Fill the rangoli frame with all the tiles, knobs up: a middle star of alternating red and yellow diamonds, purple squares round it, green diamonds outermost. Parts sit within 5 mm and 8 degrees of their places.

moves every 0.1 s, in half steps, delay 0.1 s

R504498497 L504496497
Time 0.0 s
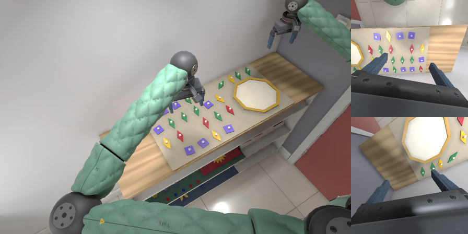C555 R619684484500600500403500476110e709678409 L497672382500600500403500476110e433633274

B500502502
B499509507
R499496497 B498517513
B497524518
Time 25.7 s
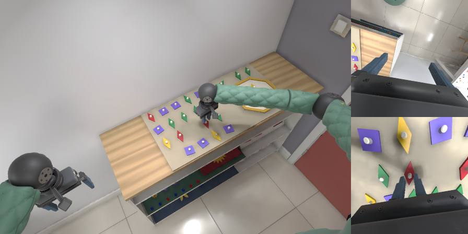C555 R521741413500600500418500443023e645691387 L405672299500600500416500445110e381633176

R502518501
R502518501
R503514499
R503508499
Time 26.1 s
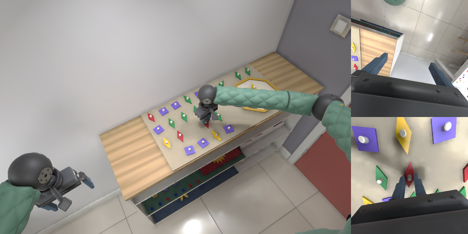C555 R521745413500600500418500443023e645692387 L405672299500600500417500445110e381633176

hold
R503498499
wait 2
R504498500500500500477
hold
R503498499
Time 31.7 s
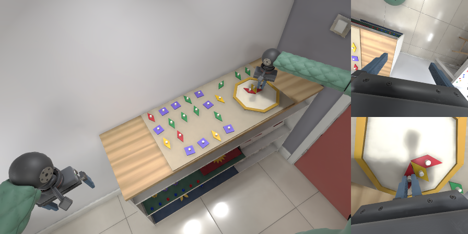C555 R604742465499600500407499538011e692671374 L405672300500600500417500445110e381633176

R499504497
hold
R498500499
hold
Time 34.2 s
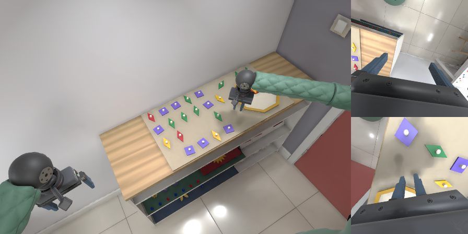C555 R559734419500600501407499537023e679681378 L405672299500600500416500445110e381633176

R416502413498498499500
R421508416e428544513
R420516415e425546512
R433520428
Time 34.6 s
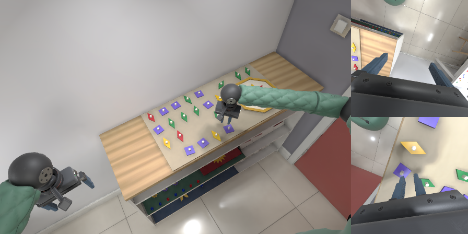C555 R543736403500600500407500536023e669689380 L405672299500600500416500445110e381633176

R448522443
R469518464
R490512484
R500504496
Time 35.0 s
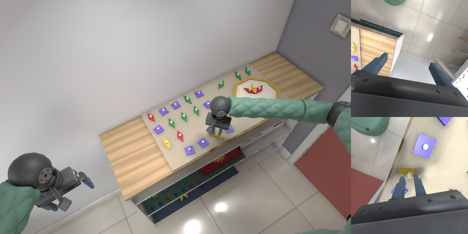C555 R533741392500600500407500536023e658696380 L405672299500600500416500445110e381633176

hold
hold
hold
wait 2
R504498502
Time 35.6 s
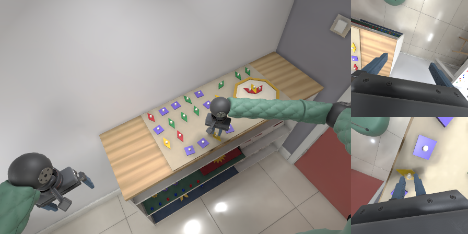C555 R532741392500600500407500536023e658697380 L405672299500600500417500445110e381633176

R505498503
R504498500
hold
hold
R503508499
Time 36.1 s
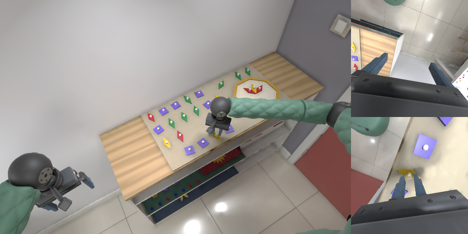C555 R533741392500600500407500536023e658697380 L405672299500600500416500445110e381633176

R503518499
R503518499
R503512499502500501500
R503508499
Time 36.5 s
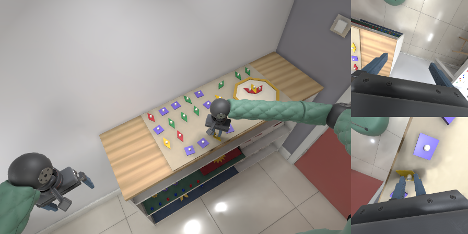C555 R533744392500600500407500536023e658698379 L405672299500600500417500445110e381633176

R503504499
hold
hold
hold
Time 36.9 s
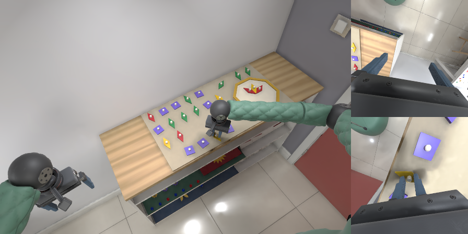C555 R533746392500600500407500536023e658698378 L405672299500600500416500445110e381633176

R503498499500500500477
hold
hold
hold
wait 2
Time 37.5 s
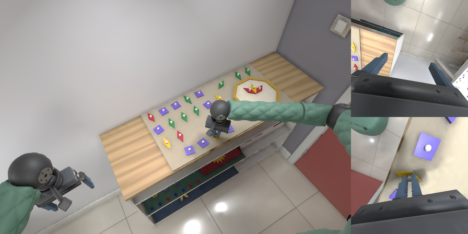C555 R533746392500600500407500536011e658698379 L405672299500600500416500445110e381633176

R503486499
R504468500
R507456504500498500500
R512452508500496500500
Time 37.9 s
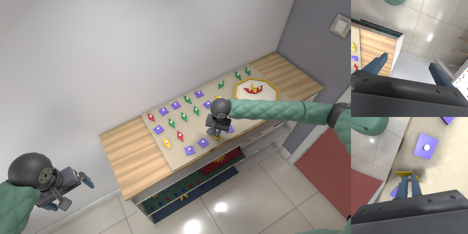C555 R533740392500600501407500536011e659696380 L405672299500600500416500445110e381633176

R527460522499488502500
R552472544500478500500e538460508
R573484559500472500500e555450503
R586492570500466500500
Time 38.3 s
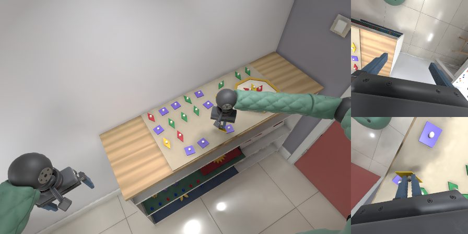C555 R543734401500600501402500521011e668688381 L405672299500600500416500445110e381633176

R591496577500464500500
R593498578500462500500
R589498576500462500500
R588498575500464500500
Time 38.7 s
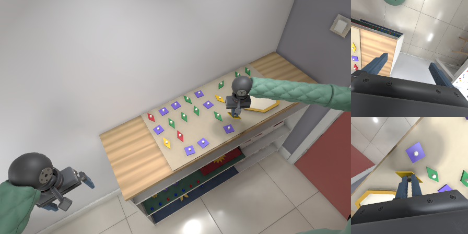C555 R560734416499600500400499496011e680679379 L405672299500600500417500445110e381633176

R588498573500464500500
R592498575501462498500
R588498573501464498500
R588498575500464500500e522470496
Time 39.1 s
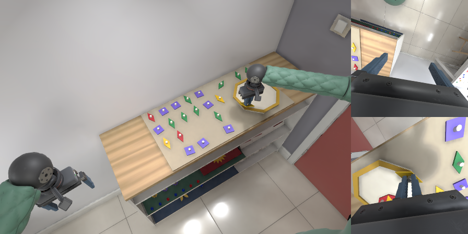C555 R580734434500600500405500468011e691670375 L405672299500600500417500445110e381633176

R589500576502462501500
R588504573502462501500
R582506568500466500500
R566508556501472498500
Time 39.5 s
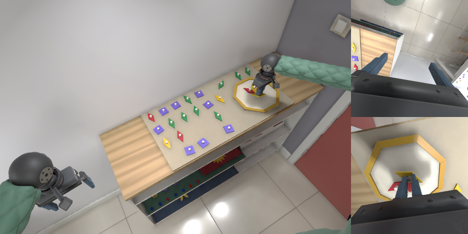C555 R599736451499600499418499443011e698663373 L405672300500600500416500445110e381633176

R546506537503482499500
R524504519503490499500
R507500504
hold
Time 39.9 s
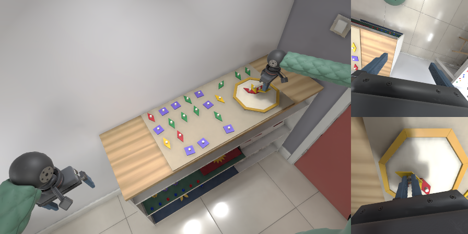C555 R608738458500600500426500433011e699661372 L405672300500600500417500445110e381633176

R499496497500500500500
hold
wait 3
R497494496
hold
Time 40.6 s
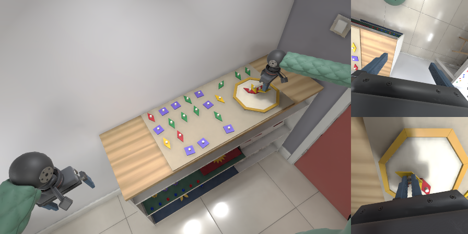C555 R608738458500600500426500433011e699662372 L405672300500600500416500445110e381633176

hold
hold
R500506496
R500514496498498499500
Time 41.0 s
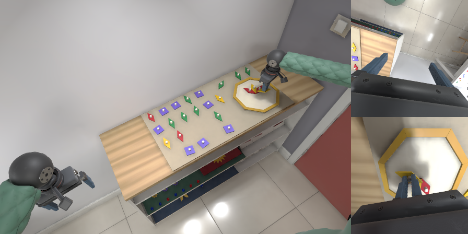C555 R607738458500600500426500433011e699662372 L405672300500600500416500445110e381633176

R501516498
R501514498500500500500
R500510496
R499508497
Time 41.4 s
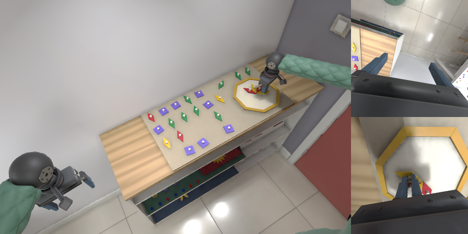C555 R607742458500600499426500433011e698663372 L405672300500600500416500445110e381633176

R498504499
R498502499
hold
R499500497
hold
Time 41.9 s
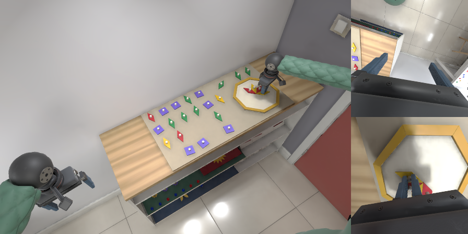C555 R607743458500600500426500433011e697664372 L405672300500600500416500445110e381633176

hold
R501496498
hold
hold
hold
R499498497500500500512
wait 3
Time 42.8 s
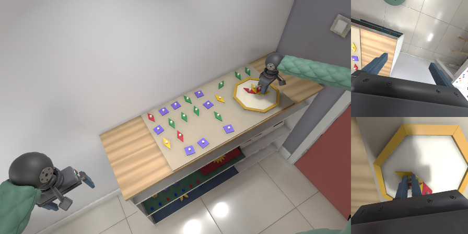C555 R607743458500600499426500433011e697664372 L405672300500600500417500445110e381633176

hold
hold
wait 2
R502494496
R499486497
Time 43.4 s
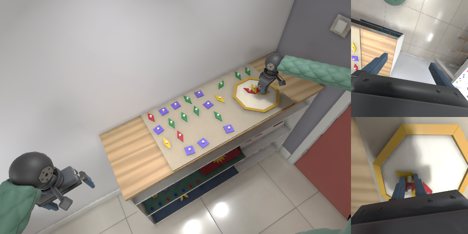C555 R607743458500600499426500433023e697664372 L405672300500600500416500445110e381633176

R497474496
R493466496
R485464495
R456470489500502500500
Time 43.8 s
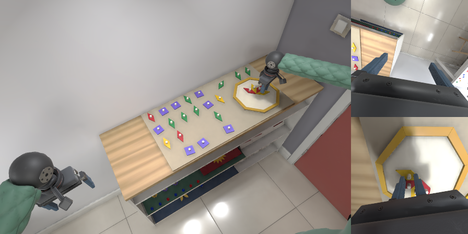C555 R606738458500600499426500433023e697663373 L405672300500600500417500445110e381633176

R421478483500504500500
R397488478500504500500
R383492475502504501500
R377494474502506501500
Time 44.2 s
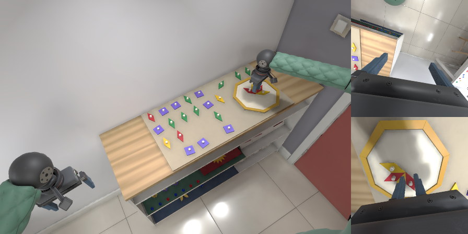C555 R591735455500600499425499434023e690668377 L405672300500600500417500445110e381633176

R373496472500506500500e403544541
R377496474500504500500e400538539
R377496474500504500500e395540535
R377498474500506500500e393538531
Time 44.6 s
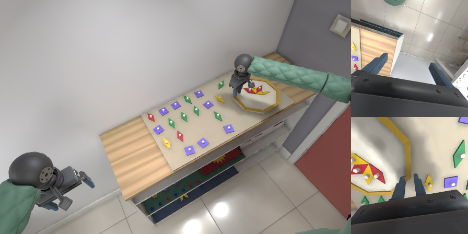C555 R563735450500600500422500437023e672676384 L405672300500600500416500445110e381633176

R378496475500506500500
R377496474502506501500
R379498473502504501500
R378498475500504500500
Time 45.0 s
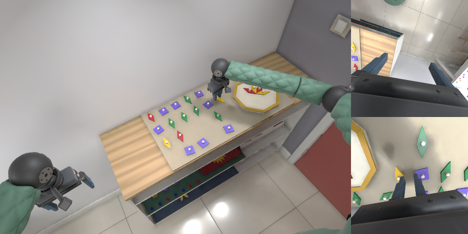C555 R535734444500600500419500441023e650683390 L405672300500600500416500445110e381633176

R378496475500506500500
R378494475502506501500e378512511
R377496474502504501500e374508506
R378496475502504501500e372506501
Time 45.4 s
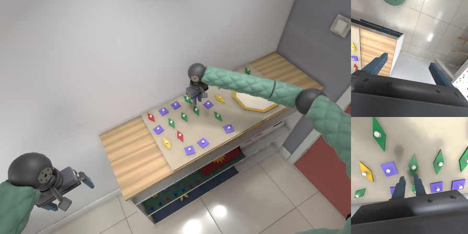C555 R508735438500600500417500444023e626688392 L405672299500600500416500445110e381633176

R381498474499506502500e372504496
R378498475499506502500e369500490
R377500474502506501500e363496483
R382504477502504501500e366492477
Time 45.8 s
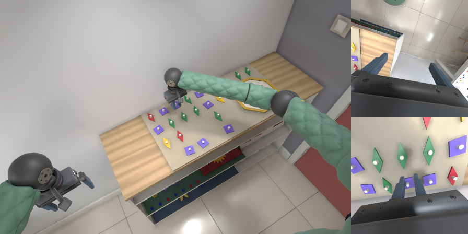C555 R476735432500600499415500448023e593688391 L405672299500600500416500445110e381633176

R381512474502504501500e363494469
R393516478502504501500e374492466
R411520480501504503500e389490467
R447518489
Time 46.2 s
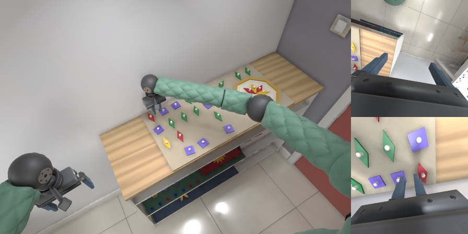C555 R453738427501600500413500450023e574687386 L405672299500600500416500445110e381633176

R478512496
R497504501
hold
R503498499
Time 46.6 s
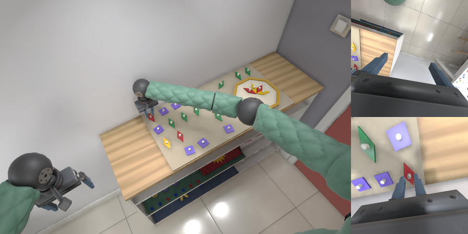C555 R445741426500600500413500451023e566686383 L405672299500600500416500445110e381633176

hold
hold
R503496499
R504496500
